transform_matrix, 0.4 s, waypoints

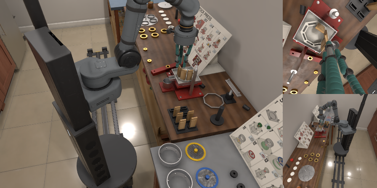R 471 -153 982, 1 0 -100, -60 -80 0, 26. Base. Camera -219 -708 1648, 42 55 -72, 79 -62 -1
matrix: 0.799 -0.601 0.006 0.471 -0.601 -0.799 -0.003 -0.153 0.007 -0.001 -1.000 0.982; gripper: 0.026
base: 0.000 0.000 0.000

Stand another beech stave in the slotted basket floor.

matrix: 0.458 -0.889 0.004 0.423 -0.889 -0.458 0.001 -0.203 0.001 -0.004 -1.000 0.973
